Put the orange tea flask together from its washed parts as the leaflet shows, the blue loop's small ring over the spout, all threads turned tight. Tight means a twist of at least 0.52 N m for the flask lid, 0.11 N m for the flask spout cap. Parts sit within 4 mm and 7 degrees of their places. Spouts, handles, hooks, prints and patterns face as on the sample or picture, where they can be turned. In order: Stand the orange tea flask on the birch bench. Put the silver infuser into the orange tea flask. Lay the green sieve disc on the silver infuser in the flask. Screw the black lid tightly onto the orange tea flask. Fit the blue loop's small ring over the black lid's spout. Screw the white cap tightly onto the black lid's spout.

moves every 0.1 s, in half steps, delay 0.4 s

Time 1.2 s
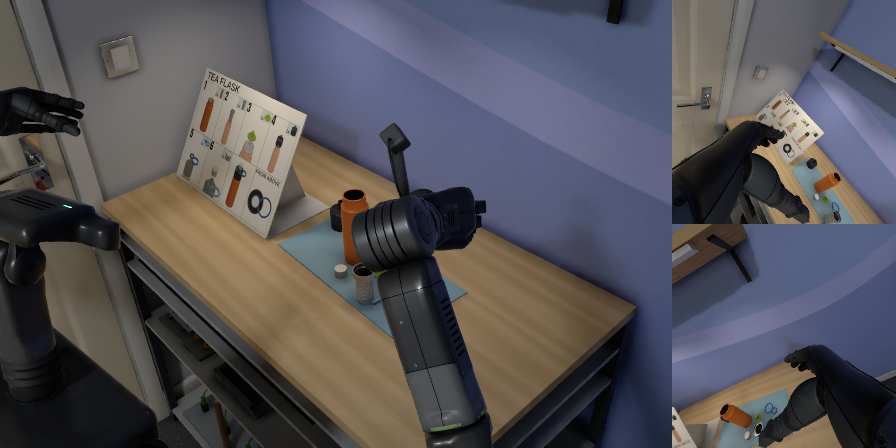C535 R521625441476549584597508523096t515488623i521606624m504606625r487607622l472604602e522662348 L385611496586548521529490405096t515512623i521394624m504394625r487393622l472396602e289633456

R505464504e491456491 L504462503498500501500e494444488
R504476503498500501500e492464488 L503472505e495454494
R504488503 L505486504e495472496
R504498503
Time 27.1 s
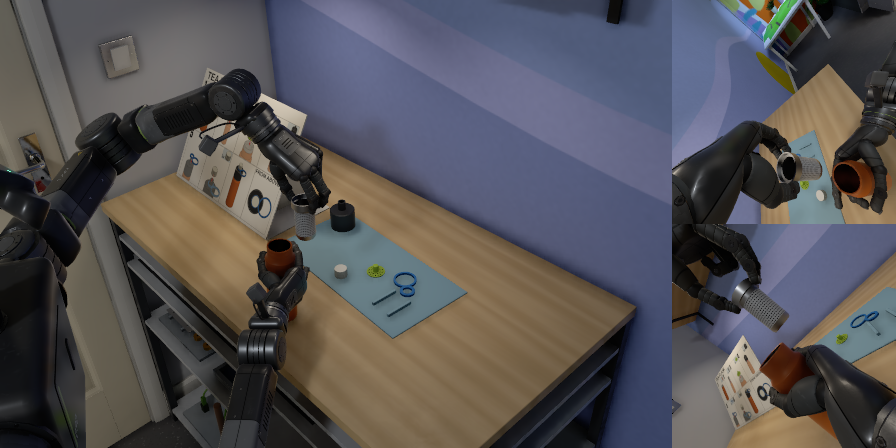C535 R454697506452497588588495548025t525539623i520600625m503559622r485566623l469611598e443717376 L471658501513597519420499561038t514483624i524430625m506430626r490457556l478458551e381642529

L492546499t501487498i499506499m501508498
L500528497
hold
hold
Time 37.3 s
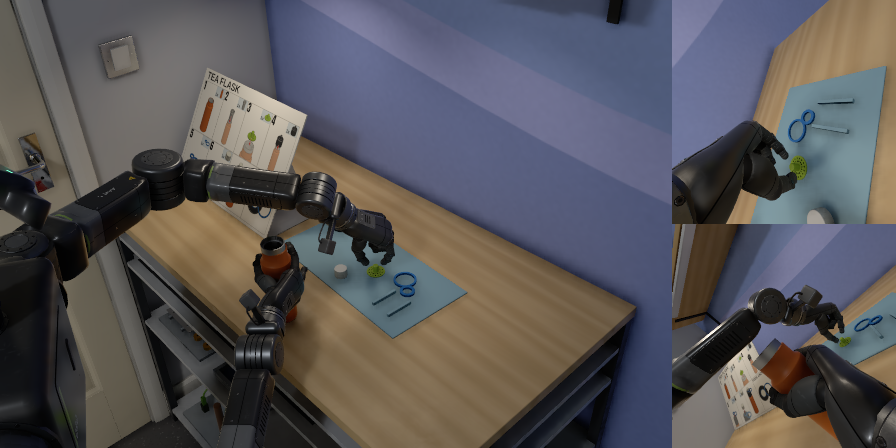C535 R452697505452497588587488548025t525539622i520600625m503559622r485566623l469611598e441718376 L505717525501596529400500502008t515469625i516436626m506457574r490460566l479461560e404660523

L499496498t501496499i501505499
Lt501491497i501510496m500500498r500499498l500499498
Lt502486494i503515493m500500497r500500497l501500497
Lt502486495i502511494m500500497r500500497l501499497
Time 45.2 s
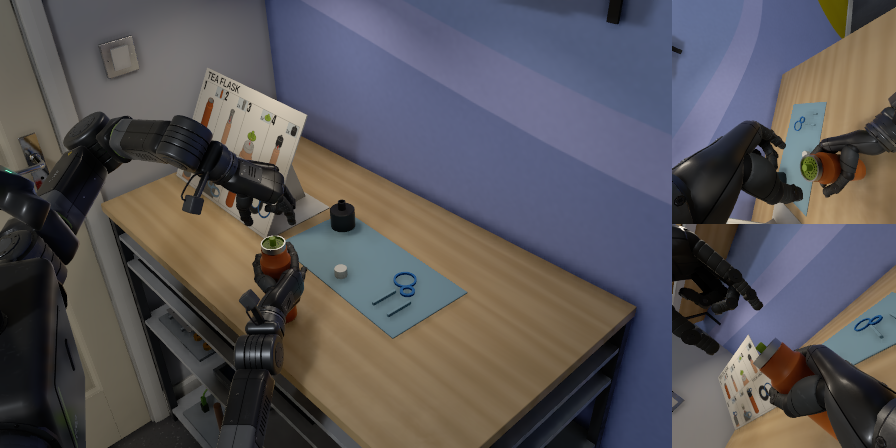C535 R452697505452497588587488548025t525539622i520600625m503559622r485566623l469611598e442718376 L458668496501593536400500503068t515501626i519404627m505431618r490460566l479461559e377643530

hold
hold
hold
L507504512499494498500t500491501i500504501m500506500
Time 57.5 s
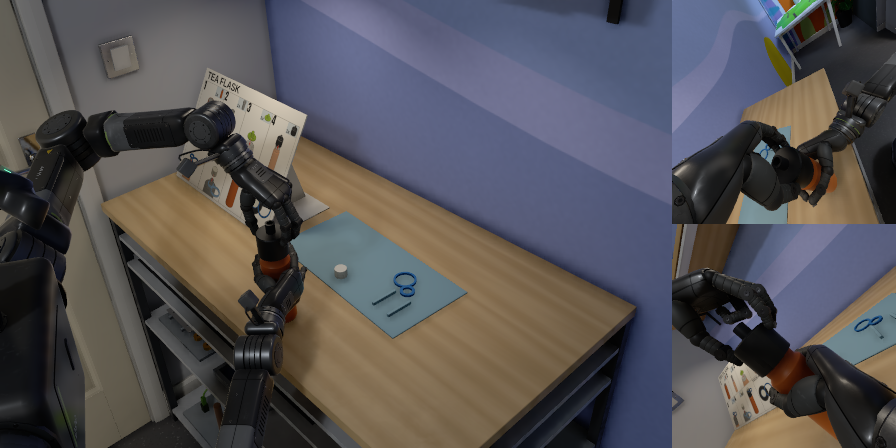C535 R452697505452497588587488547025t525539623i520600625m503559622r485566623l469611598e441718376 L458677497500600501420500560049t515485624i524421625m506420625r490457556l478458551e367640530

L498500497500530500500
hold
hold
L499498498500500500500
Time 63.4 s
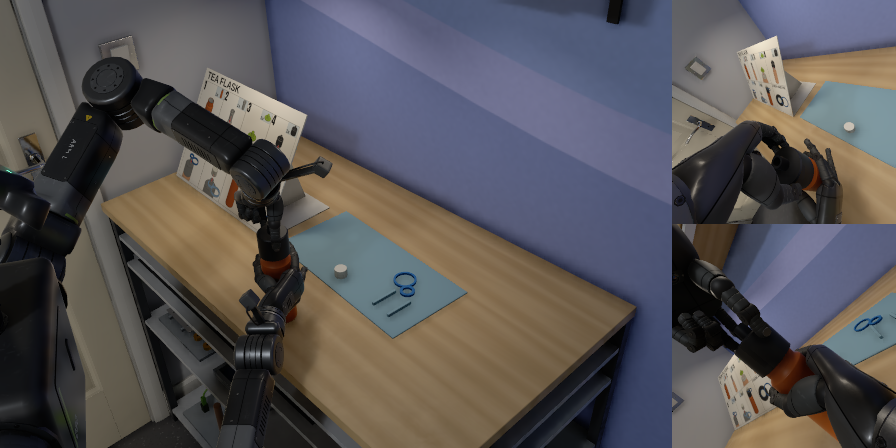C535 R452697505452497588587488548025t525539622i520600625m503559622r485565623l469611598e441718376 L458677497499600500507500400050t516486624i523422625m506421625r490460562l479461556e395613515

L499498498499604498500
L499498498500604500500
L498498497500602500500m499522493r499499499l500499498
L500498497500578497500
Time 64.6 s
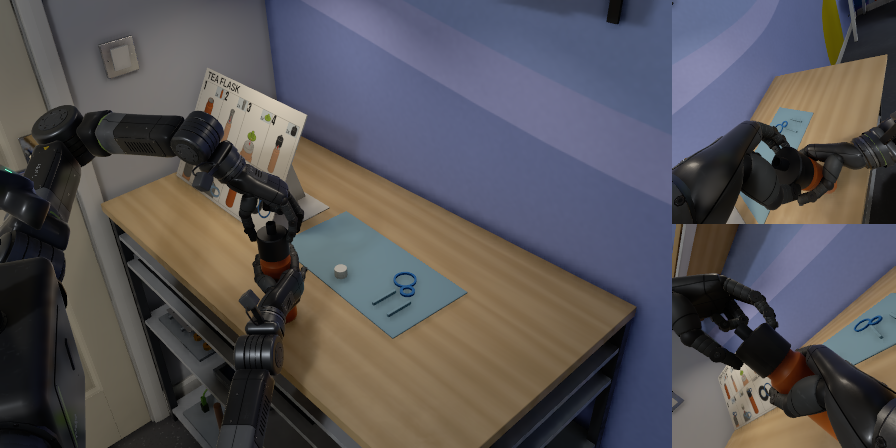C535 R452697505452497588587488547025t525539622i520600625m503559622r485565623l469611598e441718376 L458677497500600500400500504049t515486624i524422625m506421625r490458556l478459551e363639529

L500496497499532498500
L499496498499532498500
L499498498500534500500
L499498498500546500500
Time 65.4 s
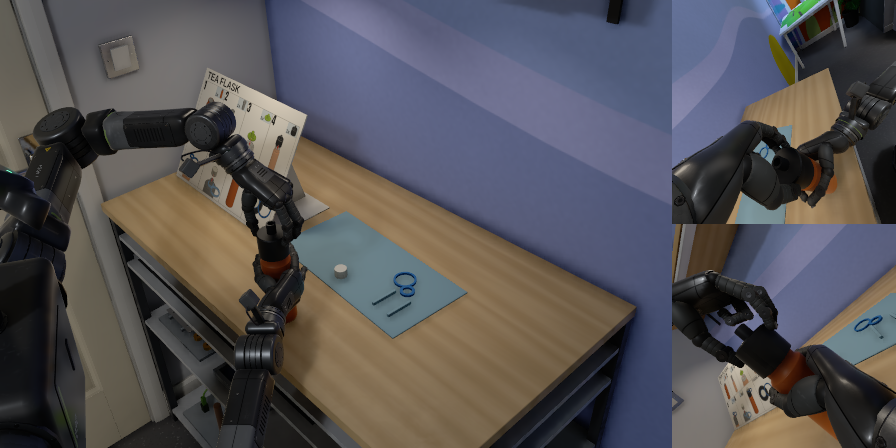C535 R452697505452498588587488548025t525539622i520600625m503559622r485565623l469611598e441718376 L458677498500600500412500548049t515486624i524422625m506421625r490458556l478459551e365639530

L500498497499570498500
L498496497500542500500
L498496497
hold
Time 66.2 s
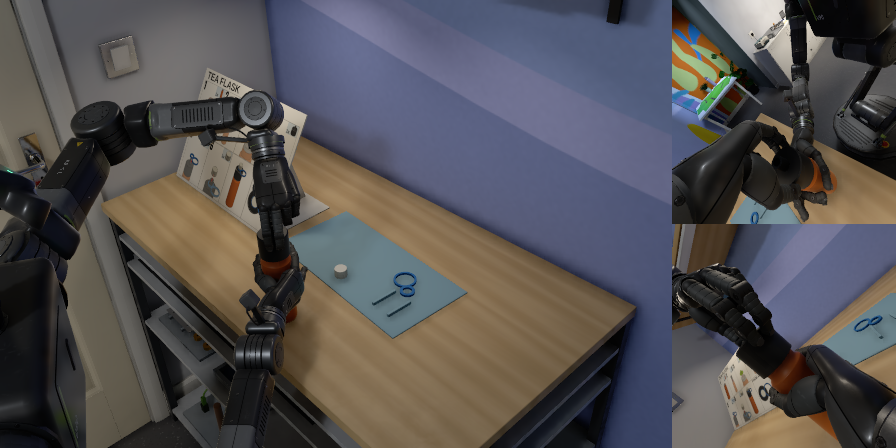C535 R452697505452497588587488547025t525539622i520600625m503559622r485565623l469611598e441718376 L458677497499600499480501598049t515486624i524422625m506421625r490458556l478459551e382637528

L499498498500480500500t500501500i500498500m500498500
L499498498500464500500t501501500i500498500m500498500
L499498498500448500500t501501500i500498500m500498500e454502505
L499496498502420499500t501507500i500493500m500493500r500501502l500501502
L498494497502402499500t500508500i500490500m500491500r500502506l500502505
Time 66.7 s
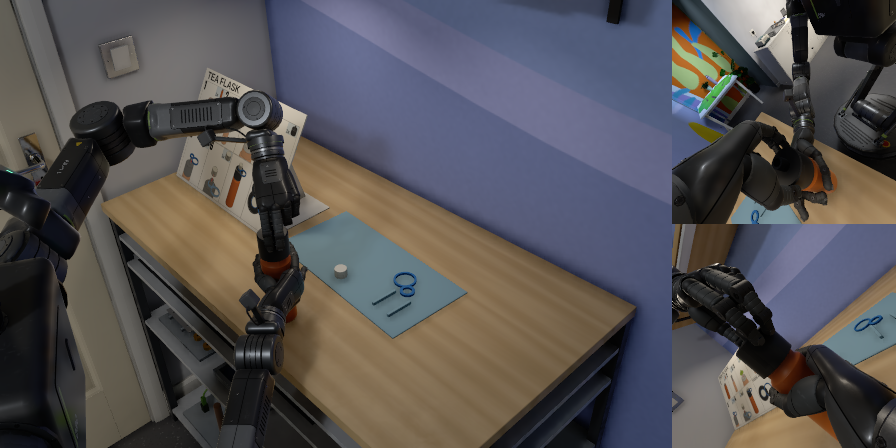C535 R452697505452497588587488548025t525539622i520600625m503559622r485565623l469611598e442718376 L458677497500600500475500597054t514489625i524420625m506420626r490458556l478459551e380637529

L498494497500394500500t500505500i500493500m500494500l500501504
L499494496500396500500t500501500i499499500m500499500
L502496496500400500500r500500502l501500502
L502498496500402500500t500499500r500500502e490490497
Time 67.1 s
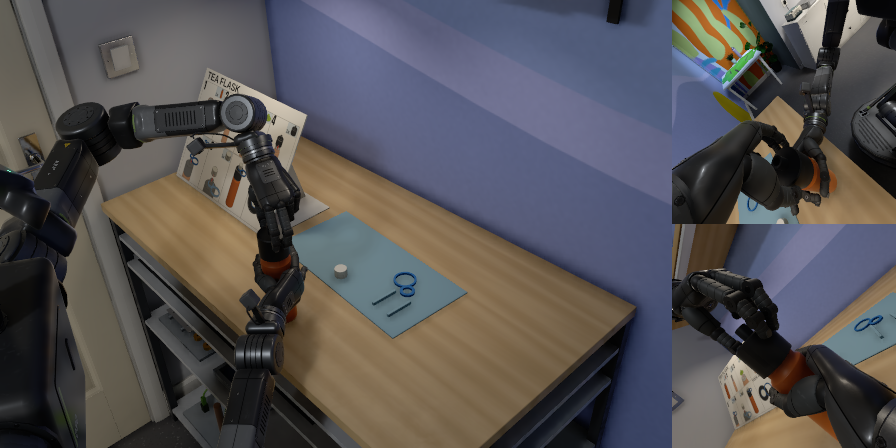C535 R452697505452497587587488548025t525539622i520600625m503559622r485565623l469611598e442718376 L458677498500600500438500578063t515493625i524415625m506415626r490459557l478459552e369639530

L500498497500400500500r500500502
L500496497502398499500r500500502l500500502
L502498499502396499500r500500502e550450490
L503498498500390500500r500500502l500500502
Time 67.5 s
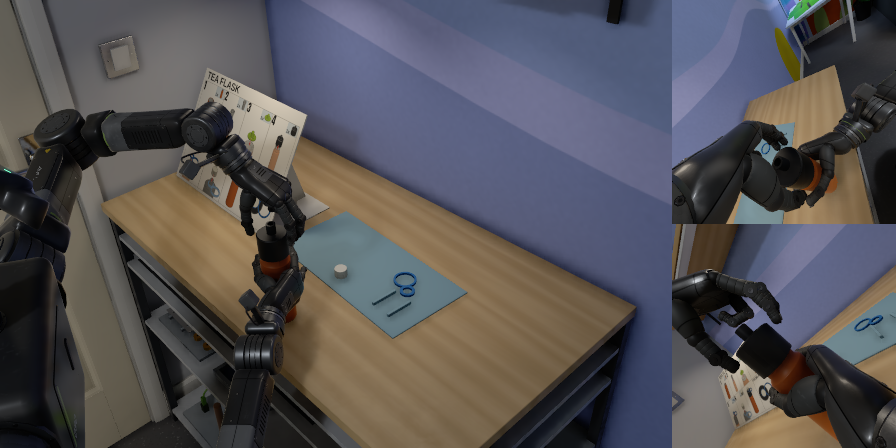C535 R452697505452497588587488548025t525539622i520600625m503559622r485565623l469611598e442718375 L458677497499600500402499519069t515496625i523412625m506411626r490460563l478460556e363640530

L503498498500388500500
L502498499501384502500e601430464
L502498499501386502500
L500498497501384502500e598446450
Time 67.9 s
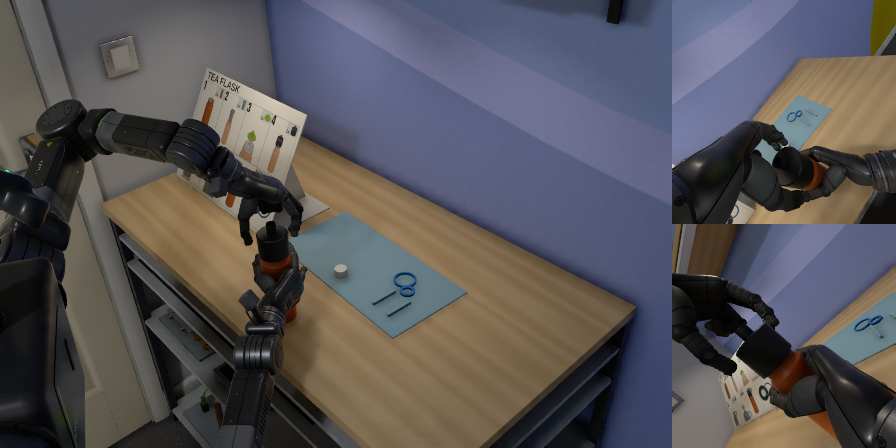C535 R452697505452497588587488548025t525539622i520600625m503559622r485565623l469611598e442718376 L458677497500600500412500452069t515495625i523412625m506411626r490460565l478461558e372630528

L500500497500384503500
L499500498500386503500e578464448
L499500498501394502500e564470452
L500500497503418500500
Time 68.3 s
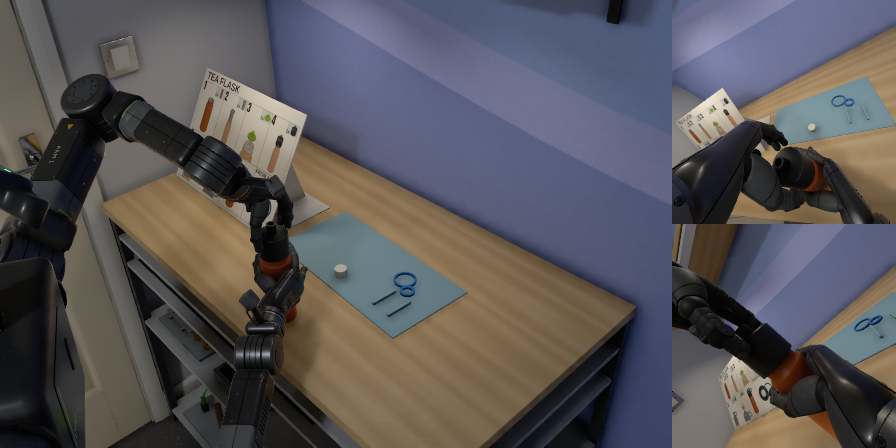C535 R452697505452497588587488548025t525539622i520600625m503559622r485565623l469611598e441718376 L458676497500600500471500404069t515495625i523412625m506411626r490460566l479461559e391618520

L499500496500446500500e526490478
L499500498500474500500
hold
L498498497
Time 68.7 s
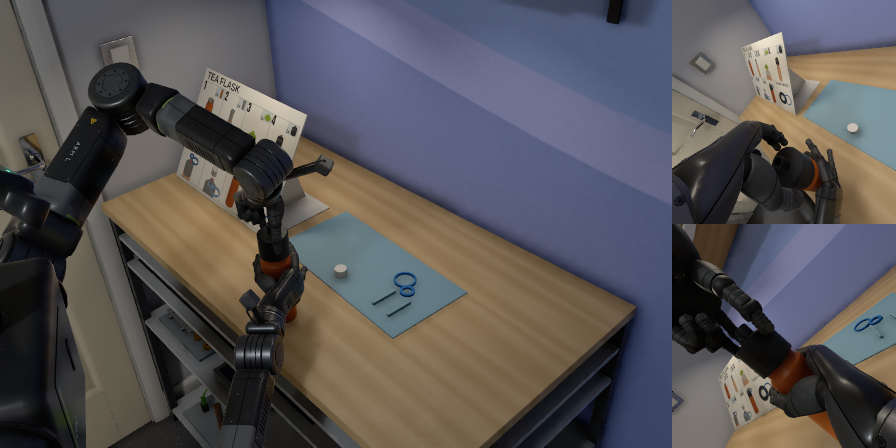C535 R452697505452497588587488548025t525539622i520600625m503559622r485565623l469611598e441718376 L458677498499600500544501410069t515495625i523412625m506411626r490460566l479461559e405613511

hold
hold
hold
Lt500497500i500503500m500504500
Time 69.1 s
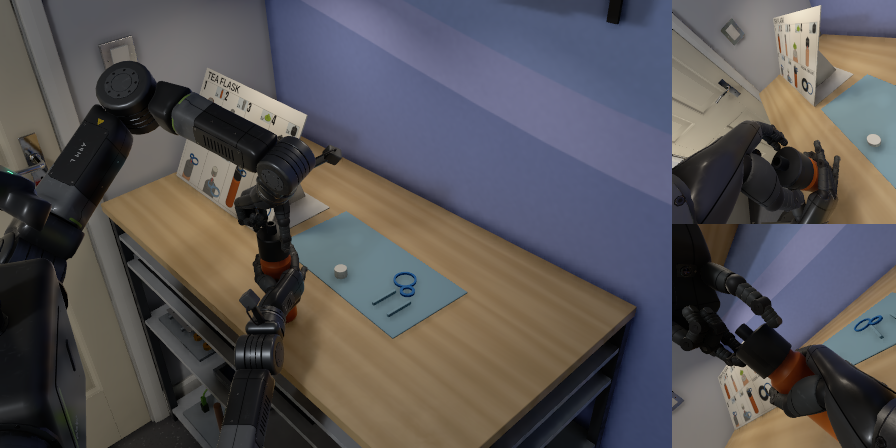C535 R452697505452497588587488548025t525539622i520600625m503559622r485565623l469611598e441718376 L458677498499600500559501419069t515495625i523412625m506411626r490460566l479461559e406612509

L499496498500502500500t500496500i500504500m500505500
Lt500496500i500504500m500505500
L499496496500504500500t500496500i500504500m500505500
L499498496t500496500i500505500m500505500
L500498497500504500500t500496500i500505500m500505500
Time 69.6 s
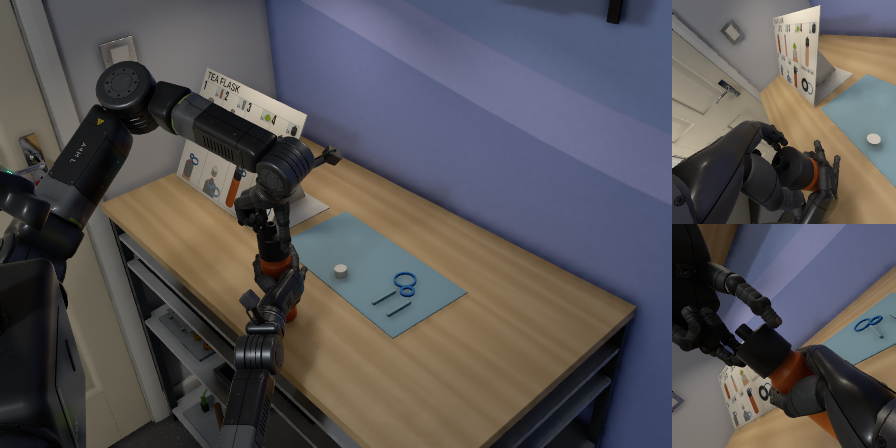C535 R452697505452497588587488548025t525539622i520600625m503559622r485565623l469611598e442718376 L458677497499600500559501419066t515494625i523413625m506414626r490460566l479461559e406612509

L499498498500506500500t500496500i500505500m500501500
L499498498500510500500t500499500i501500500m500501500
L499498498499524498500t500484498i500507499m500508498r500500498l500500499
L500498497499540498500t501468493i499515497m500516495r500500497l500500497
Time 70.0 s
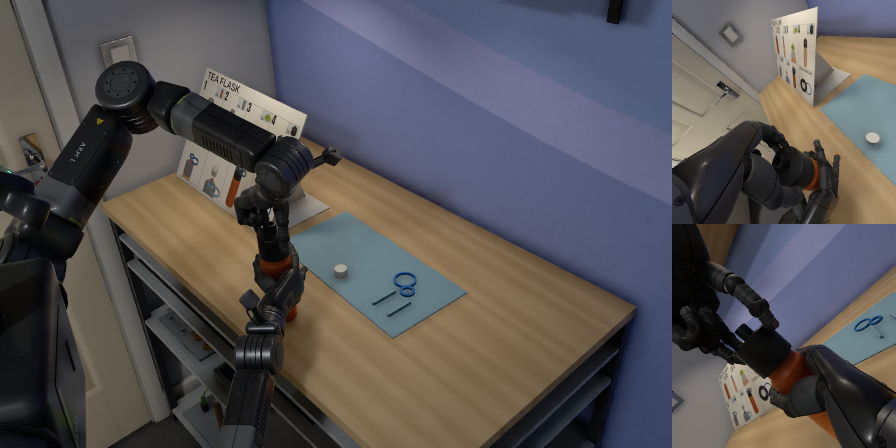C535 R452697505452497588587488548025t525539622i520600625m503559622r485565623l469611598e442718376 L458677497499600500557501418055t515489625i523419626m506419626r490460566l479461559e406612509

L499498496500566500500t503457487i498521496m500521493l501500497e462496519
L498498497500588500500t503459488r500500497
L498496497500602500500t503458486i498523495m499523493r500500497l501499498
L499498498499604498500l500499498e418530547
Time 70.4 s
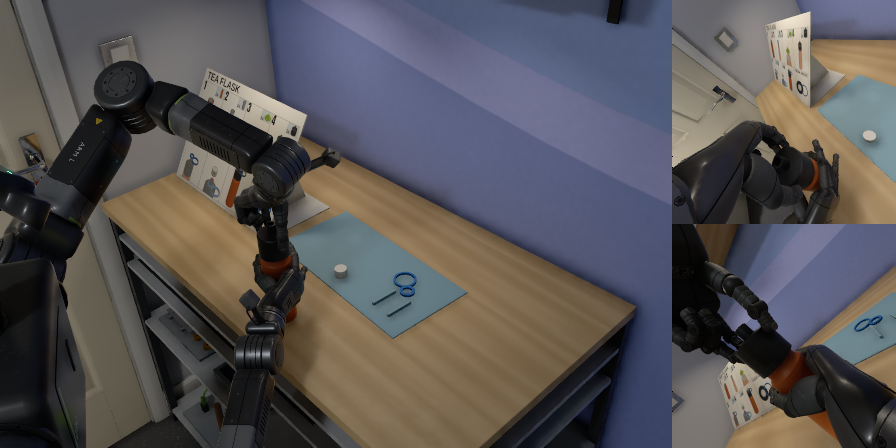C535 R452697505452497588587488548025t525539622i520600625m503559622r485565623l469611598e441718376 L458677497499600500547500412052t516487624i524420625m506421625r490460565l478461558e403612511

L499498498499604498500r500500497l500500498
L499498496500604500500l500500498e410568554
L499498496500604500500r500499497l500499498
L499498498500606500500
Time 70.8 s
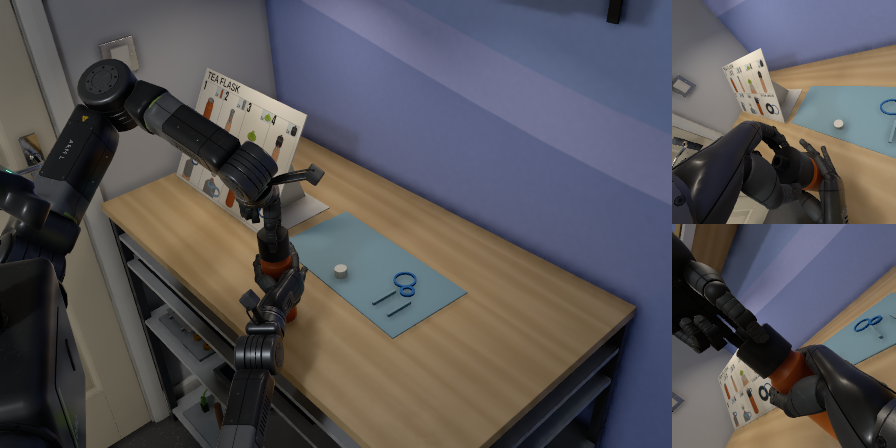C535 R452697505452497588587488548025t525539622i520600625m503559622r485565623l469611598e441718376 L458677497499600500489500401050t516486624i524421625m506421625r490460561l479460555e391615518

L499498498499606498500
L499498498499604498500t501458487r500499498l500499498
L500498497500602500500
L500498497502602499500e465528504
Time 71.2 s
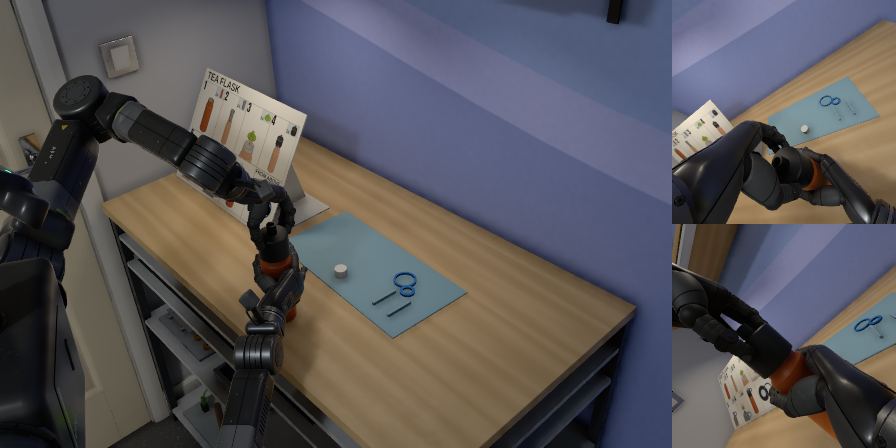C535 R452697505452497588587488548025t525539622i520600625m503559622r485565623l469611598e441718376 L458677497499600500427499432050t516486624i524421625m505421625r490460558l479459553e373629527

L500498497500600497500r499498499
L499498498499600498500e510516503
L500498500500602500500
L500498497500606500500
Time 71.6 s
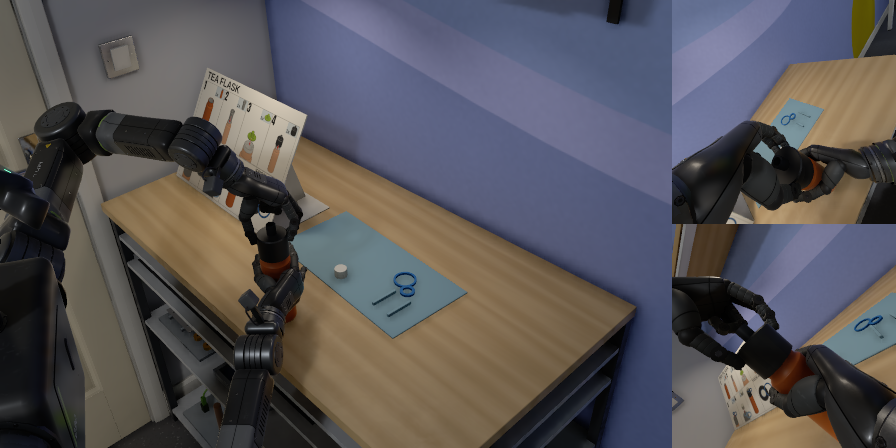C535 R452697505452497588587488547025t525539622i520600625m503559622r485565623l469611598e441718376 L458678497499600500400499496050t515486624i524421625m505421625r490459556l478458551e363639529

L500498497499606498500
L500498497499604498500
L500496497499584498500e564484491
L499496496499558498500
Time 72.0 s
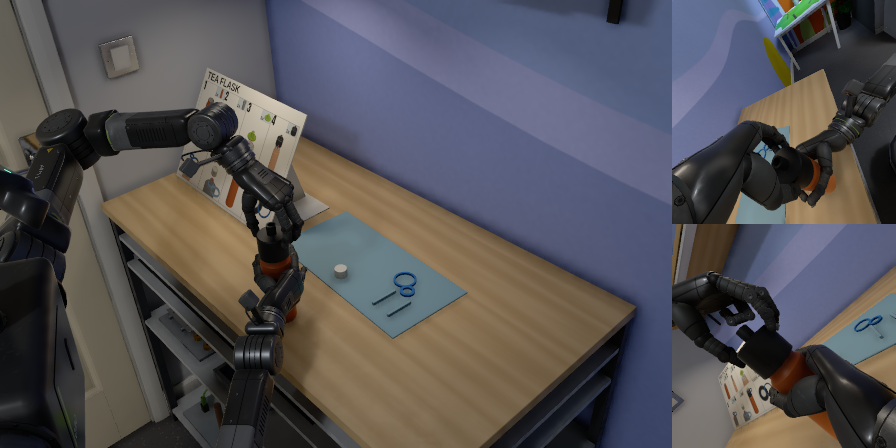C535 R452697505452497588587488547025t525539622i520600625m503559622r485565623l469611598e441718376 L458678498499600500420499561050t515486624i524421625m505421625r490457556l478458550e368640530

L499496496500530500500
L498496497500512500500
hold
hold
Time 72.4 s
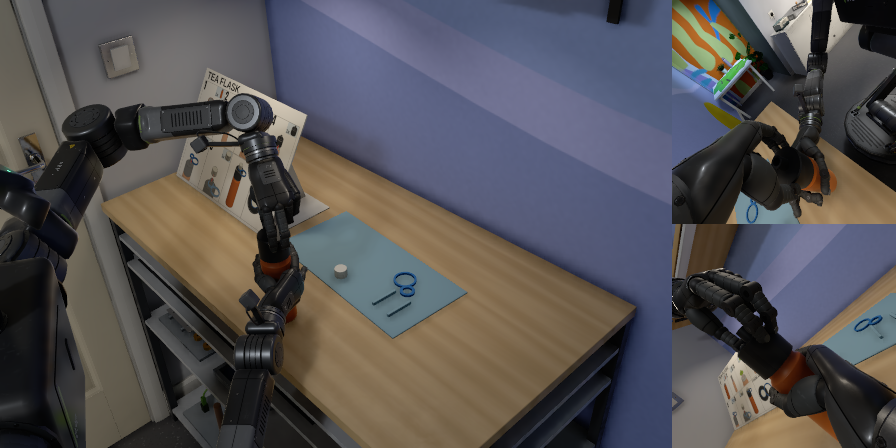C535 R452697505452497588587488547025t525539622i520600625m503559622r485565623l469611598e441718376 L458678498499600499472500596050t515486624i524421625m505421625r490457556l478458550e380637529

hold
L499496496500498500500t501473495i499514498m501514497
L499496496500496500500t500495500i500502500m500503500
L498496497500490500500t500501500i500499500m500499500
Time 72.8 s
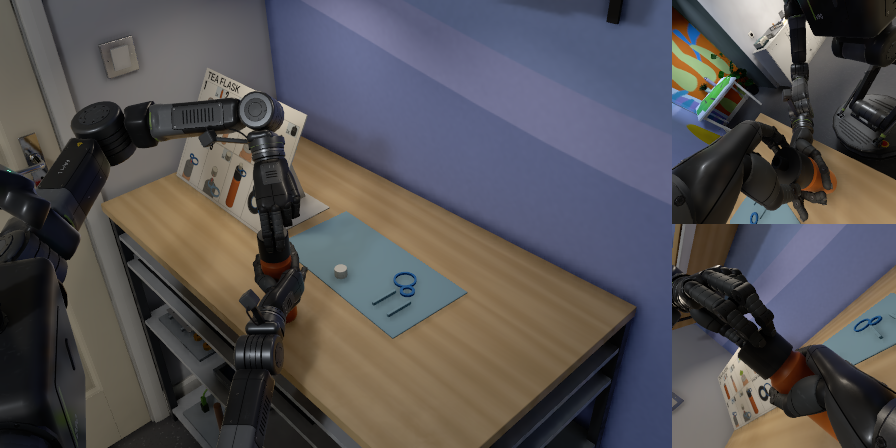C535 R452697505452497588587488547025t525539622i520600625m503559622r485565623l469611598e441718376 L458678497499600499480501598050t515486624i524421625m505421625r490457556l478458550e382637528

L499498498500482500500i500498500m499498500
L499498498500464500500t501500500i500498500m500498500
L499498498502446499500t501501500i500497500m500498500
L499496498502420499500t501508499i500493500m500493499r500502502l500501502e432510507
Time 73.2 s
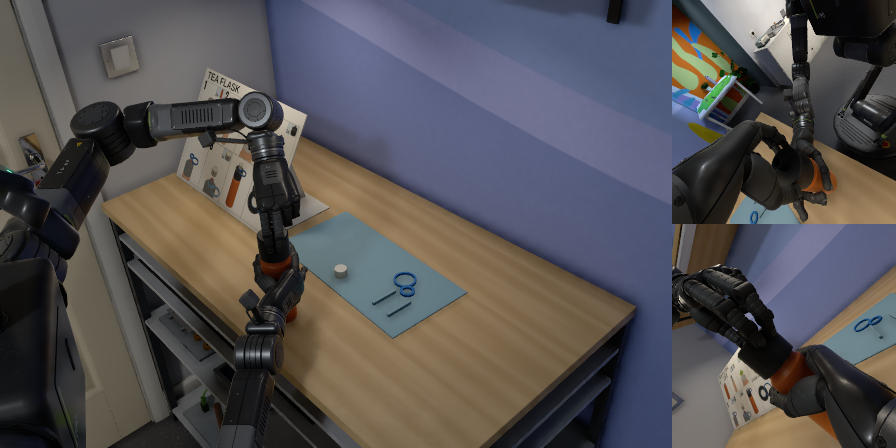C535 R452697505452497588587488548025t525539622i520600625m503559622r485565623l469611598e441718376 L458678497499600499477500597053t514489625i524421625m506421626r490457556l478458550e381637528

L499496498502402499500t501509500i500490500m500491500r500501504l500501503
L498494497500394500500t500505500i500493500m501494500r500502507l501502506
L499496496500398500500i499499500m501499500l501501503
L501496494500400500500t500498500r500500504
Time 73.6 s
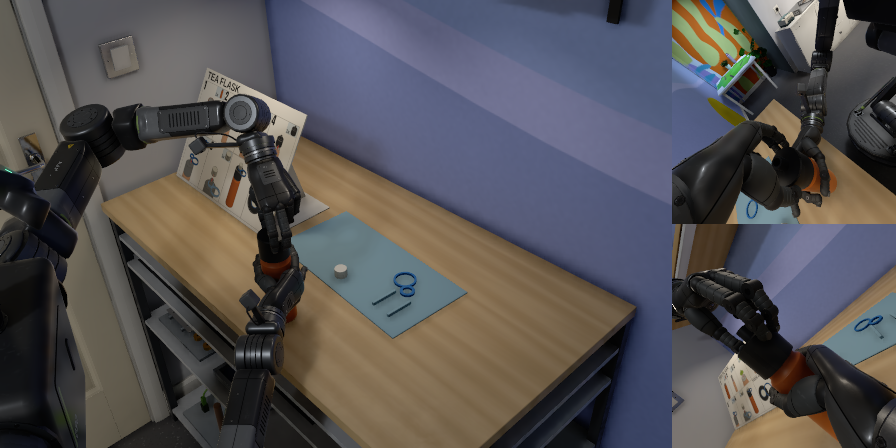C535 R452697505452497588587488548025t525539622i520600625m503559622r485565623l469611598e442718376 L458678498499600500445500583059t515491624i524417625m505417626r490457556l478458551e373639530

L502496496500402500500i500502500r500500502l501501503e490490497
L500496497500400500500r500500502l500501504
L502498499500394500500r500500502l500501503
L502498499500390500500r500500502l500500502
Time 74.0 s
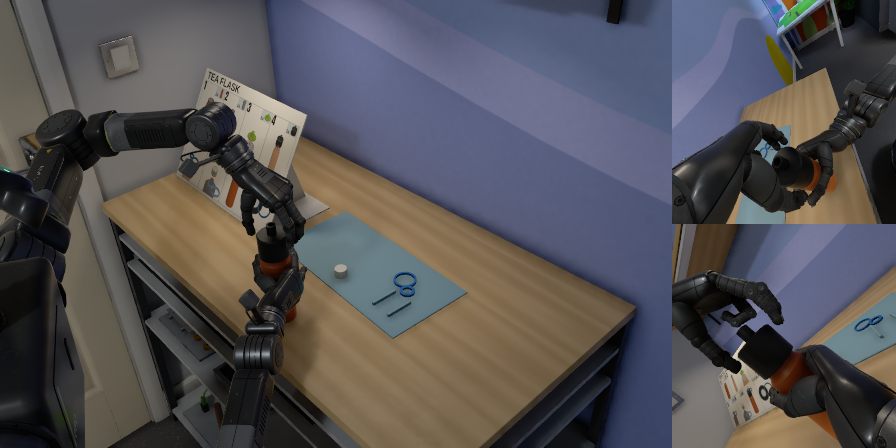C535 R452697505452497588587488548025t525539622i520600625m503559622r485565623l469611598e442718376 L458677497499600500404499528070t515496624i523411625m506411625r490459563l478460555e363641530

L502498499501388502500e575436483
L503498498501386502500
L503498498503386500500e599426462
L500500497501386502500
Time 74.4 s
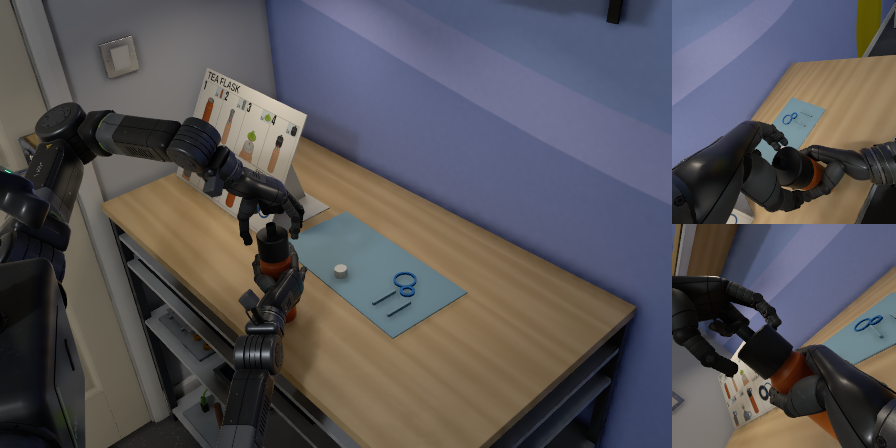C535 R452697505452497588587488548025t525539622i520600625m503559622r485565623l469611598e442718376 L458677497499600499409499459068t515495624i524412625m506412625r490459565l478461559e369635529

L499498498501386502500
L499498498500386503500e591464451
L500500497500386503500e579458445
L500500497501396502500e564464449
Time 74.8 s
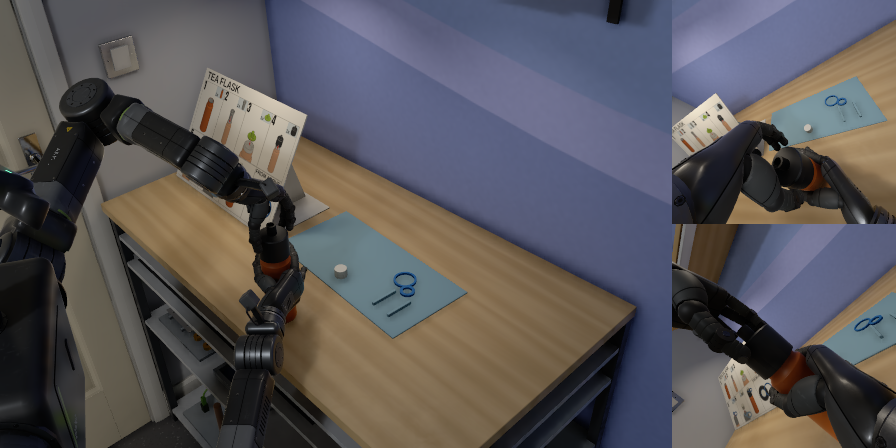C535 R452697505452497588587488548025t525539622i520600625m503559622r485565623l469611598e441718376 L458677497500600500464500407068t515495624i524412625m506412625r490459566l479461560e387621522

L500500497501420502500e543470457
L499500498501448502500
L499498498500474500500
hold
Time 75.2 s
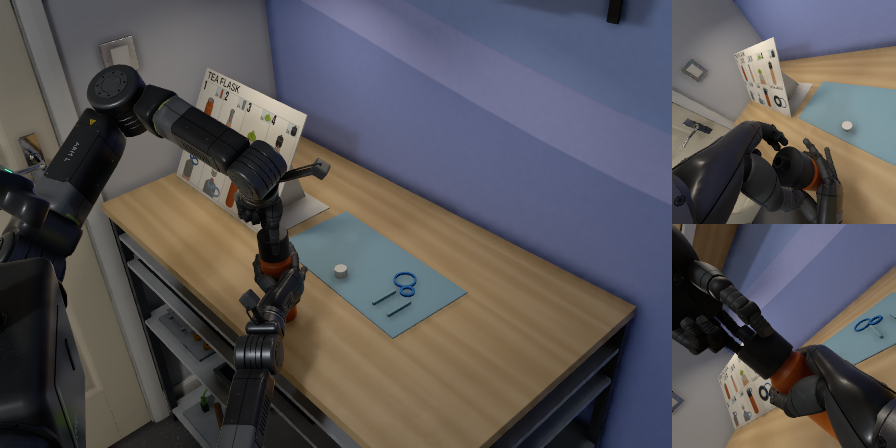C535 R452697505452497588587488548025t525539622i520600625m503559622r485565623l469611598e441718376 L458677497499600500538500408068t515495624i524412625m506412625r490459566l479461560e403614512

hold
hold
L498498497500502500500t500498500i500502500m500502500
L499498498500504500500t500495500i500505500m500505500
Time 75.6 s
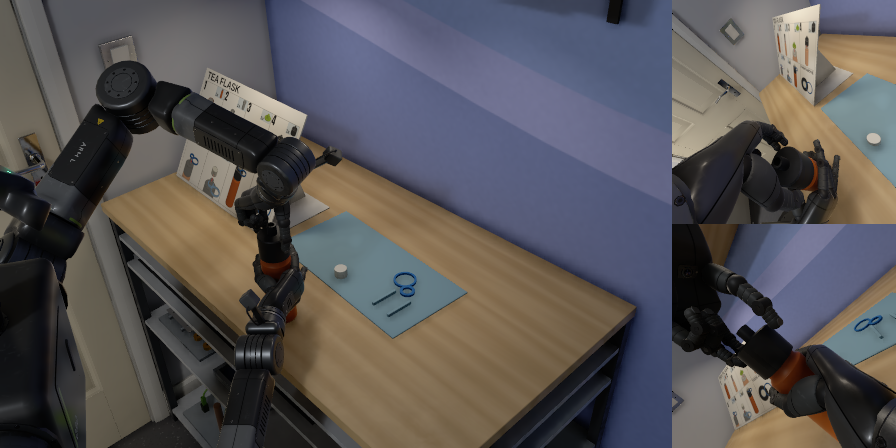C535 R452697505452497588587488548025t525539622i520600625m503559622r485565623l469611598e441718376 L458677497499600500559501420068t515495624i524412625m506412625r490459566l479461560e406612509

Lt500495500i500505500m500505500
L500498497500504500500t500495500i500505500m500505500
L500498497502506499500t500495500i500505500m500505500
L500498497502510499500t500496500i500505500m500505500
L499496498500524500500t500496500i500505500m500505500
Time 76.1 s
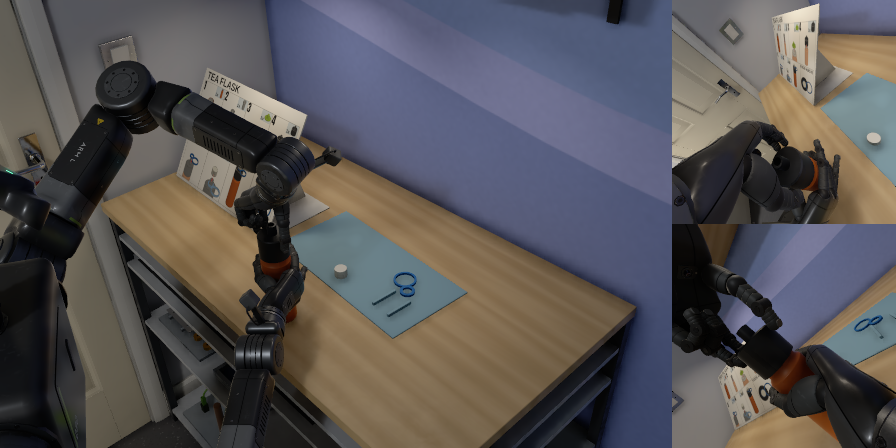C535 R452697505452497588587488548025t525539622i520600625m503559622r485565623l469611598e442718376 L458678498499600500558500419062t515492624i524415625m506415625r490459566l479461560e406612509

L498496497500540500500t500492500i499503500l500500499e477496510
L498498497500564500500t501475496i499511498m500510497r500500497l500500498
L498498497500582500500t502460490i498518497m500517495l501500497
L499498498499592498500t502458487i498521496m499520494r500500497e435512537
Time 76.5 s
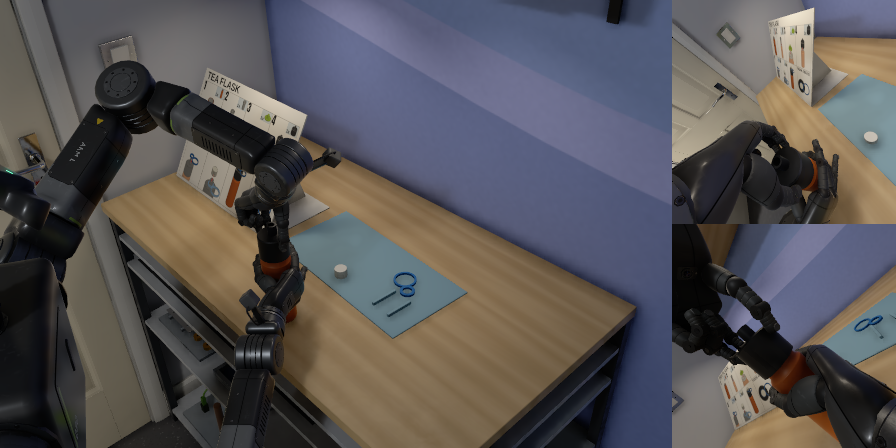C535 R452697505452497588587488548025t525539622i520600625m503559622r485565623l469611598e442718376 L458678498499600500554501416054t516489624i524420625m506420625r490459566l479461560e405612510

L499498498499594498500t502457486i498523495m499522493r500500497l501499497
L499496498500596500500t502457486
L499498496500596500500r500500497l501499498
L500498497500594500500r500500497l500500498e416570549
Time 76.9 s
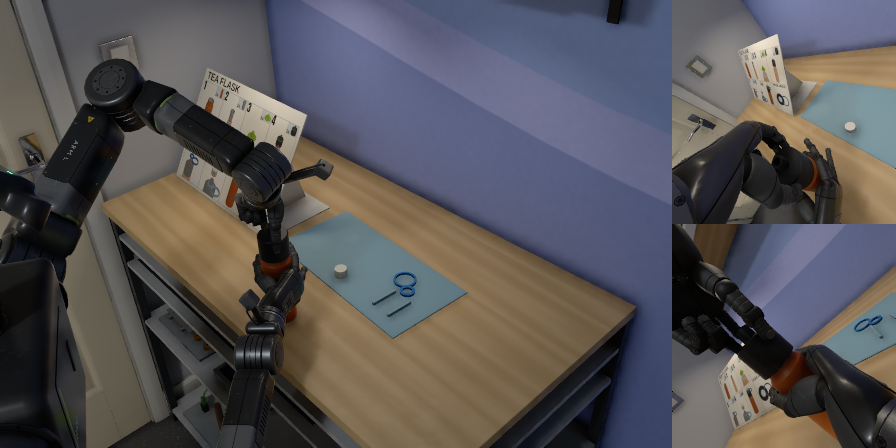C535 R452697505452497588587488548025t525539622i520600625m503559622r485565623l469611598e441718376 L458678497499600500510500401050t516486624i524421625m506421625r490459564l479461557e396613515

L499498498500594500500
L499498498500596500500r500499497l500500498
L499498498499596498500
L499498498499594498500
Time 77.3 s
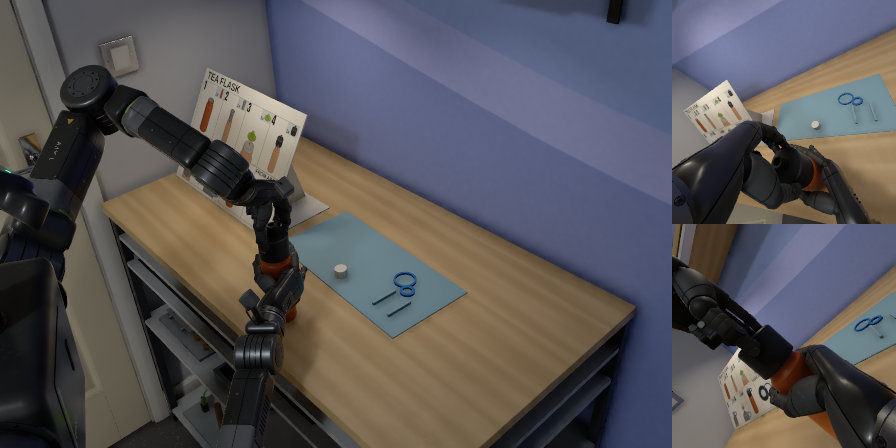C535 R452697505452497588587488548025t525539622i520600625m503559622r485565623l469611598e441718376 L458678497499600500448499415050t516485625i524421625m505421625r490459560l479460555e380622524

L499498498500590497500t501458486r500499498l500499499e450544508
L500496497500572497500
L502496499500550500500
L502496499500526500500
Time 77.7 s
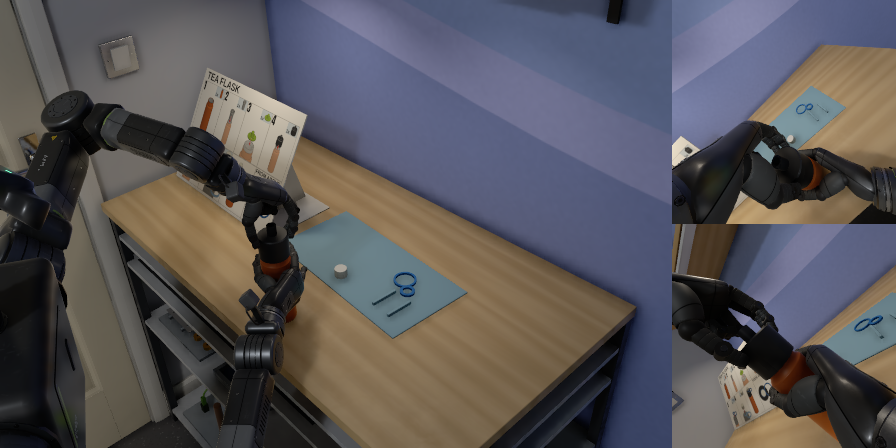C535 R452697505452497588587488548025t525539622i520600625m503559622r485565623l469611598e441718376 L458678497499600500407499464050t516485625i524421625m505421625r490458557l479460552e366636529

hold
hold
hold
L500496497502508499500
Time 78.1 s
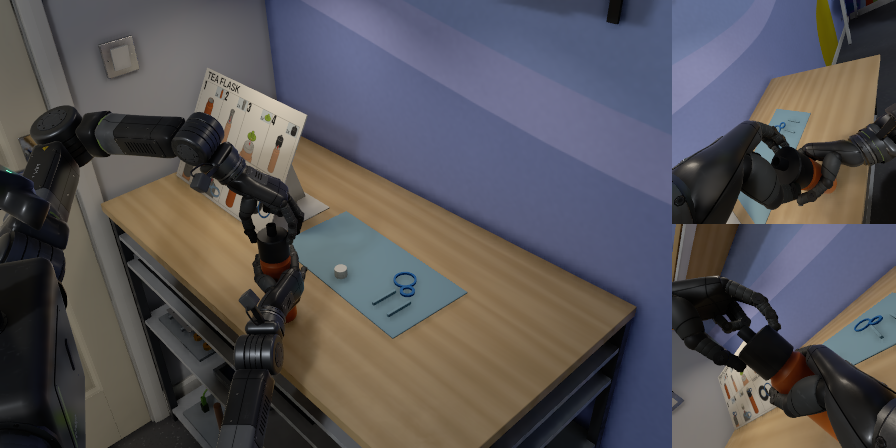C535 R452697505452497588587488548025t525539622i520600625m503559622r485565623l469611598e442718376 L458678498499600500400499508050t515485625i524421625m505421625r490458556l478459551e363639529

L500496497502516499500
L500496497500526500500
L500496497499532498500
L500496497499536498500
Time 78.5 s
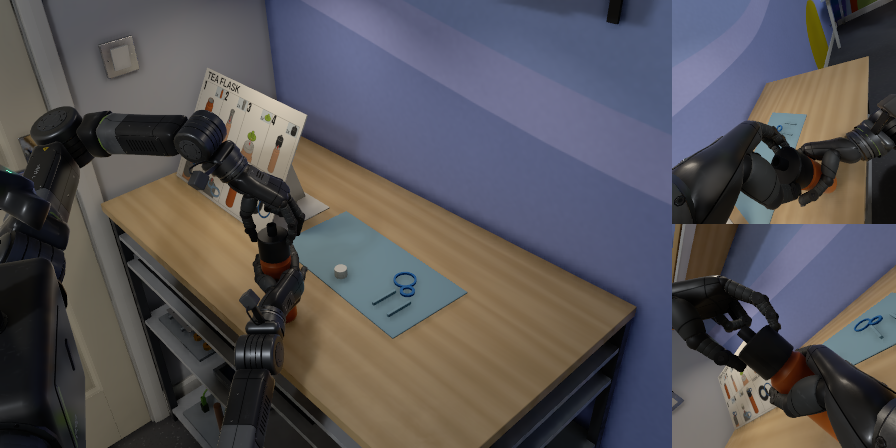C535 R452697505452498588587488548025t525539622i520600625m503559622r485565623l469611598e442718376 L458678497499600500401499511050t515485625i524421625m505421625r490458556l478459551e363639529

L499496498499536498500
L500496497500536500500
L499496496500538500500t496457485m501521493r500499500l500499499
L499496496500538500500
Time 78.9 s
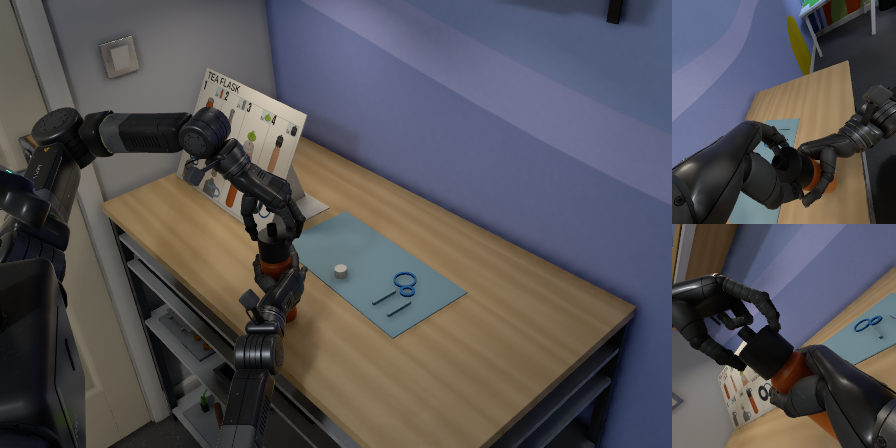C535 R452697505452498588587488547025t525539622i520600625m503559622r485565623l469611598e441719376 L458678497500600500405500531049t518486625i523421625m505421625r490458556l478459551e363640530

L499496496499536498500e510496500
L499496496499530498500t493457486i500524495
L498496497500522500500
L498496497500518500500t490458486i500525495
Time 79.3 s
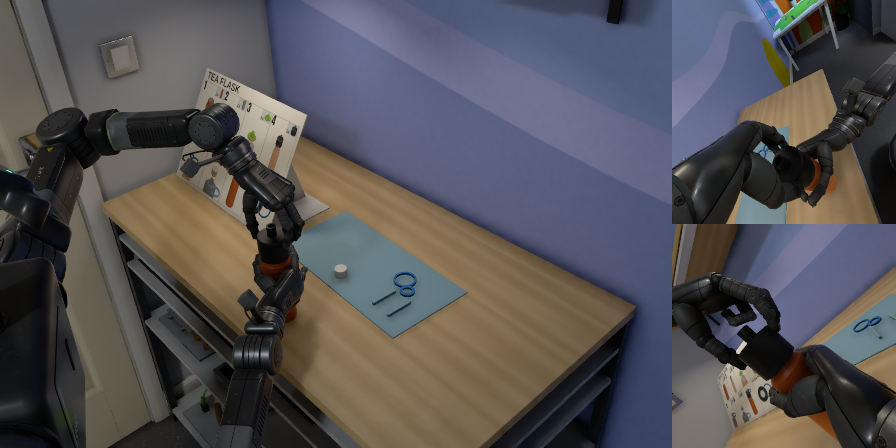C535 R452697505453498588588488546025t525539623i520600625m503559622r485565623l469611598e440719376 L458678498499600500415499552049t521485625i522420625m504422625r490457556l478458551e365640530

L498496497500516500500
R499498498500500500500 L499498498500498500500t489458485m502520494
hold
R498496497 Lt488457485
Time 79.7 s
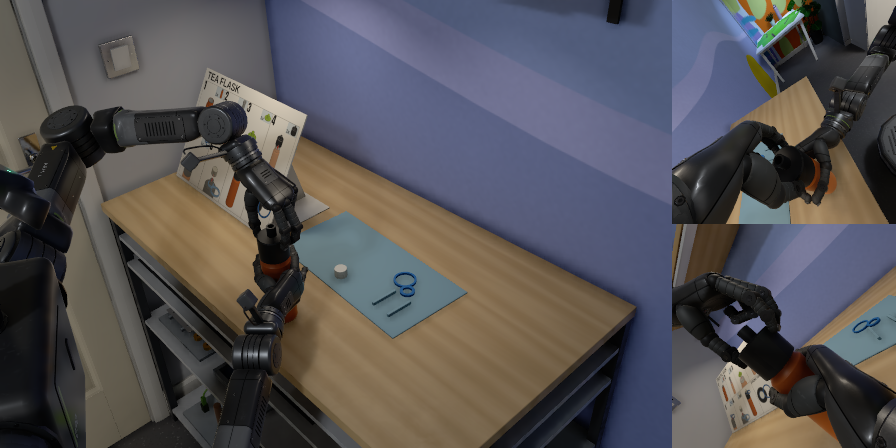C535 R452697505454498589588487546025t525539623i520600625m503559622r485565623l469611598e439719376 L458678498499600500423500563049t522485625i523420625m504422625r490457556l478458551e367639530

hold
hold
Lt496467492i499518497m500516496
L499496496500506500500t496489499i500506500m500506499
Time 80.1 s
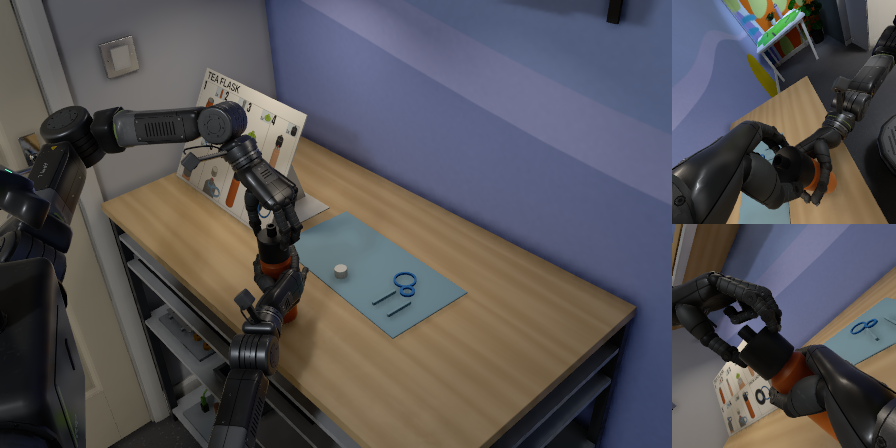C535 R452697505456499590589487544025t525539622i520600625m503559622r485565623l469611598e437720377 L458678498499600499421500561049t519485625i524420625m506422625r490457556l478458551e367639530

Lt500501500i500499500m500499500
L499494496500506500500t499501500i500499500
L498482497t499501500i500498500m501498500
L499466498t499501500i500498500m500498500
L499446498t499505499i500495500m500495500r500501501l500501501
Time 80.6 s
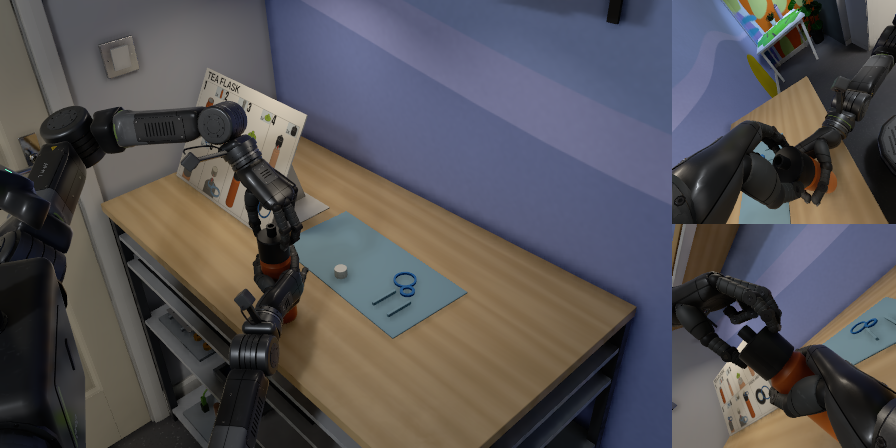C535 R452697505455498589589487544025t525539622i520600625m503559622r485565623l469611598e437720376 L458678498499600499421500562052t520487625i524419626m505421626r490457556l478458551e367639530

L500436497t497510499i500490499m500489499r500500503l501503503
L499438496t497510500i500489500m501489500r500501504l500501504
L499454496t497506500i500494500m501494500r500503504l501502504
L499474498i500499500r500502506l501501506
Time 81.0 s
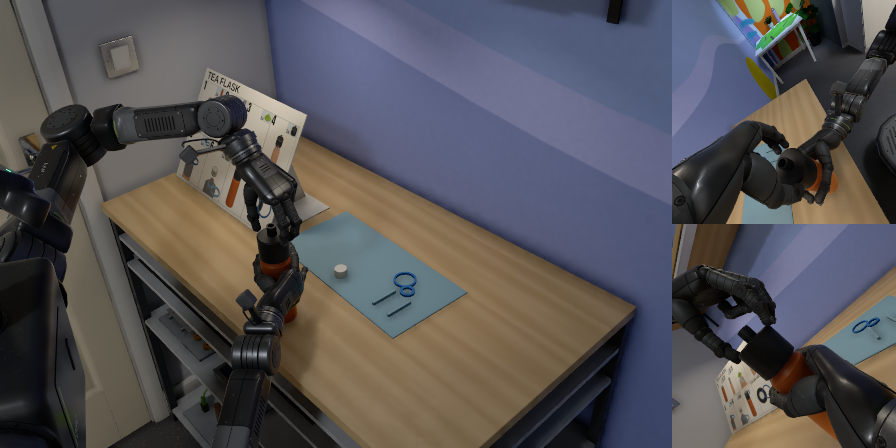C535 R452697505454498589588488545025t525539622i520600625m503559622r485565623l469611598e439720376 L458673498499600499423500563058t519489625i524416626m506418626r490457556l478458551e368638529

L499488498t499499500i500503500l501501504
Lt499499500
Lr500500502l500500501
Ll500500501
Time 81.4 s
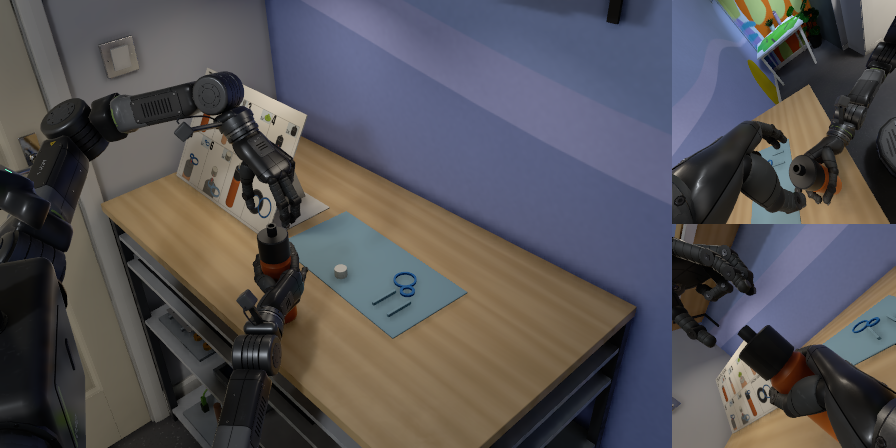C535 R452697505454498589588488546025t525539622i520600625m503559622r485565623l469611598e439719376 L458663498499600499423500563076t516499624i524407626m507408626r490460562l479461556e369635529

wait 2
Li500499500m500501499
Lt500503500i498495500m499513497
Lt500508500i495490500m498535482
Lt500512499i493488498m499542463
Lt500511499i494492498m501532455
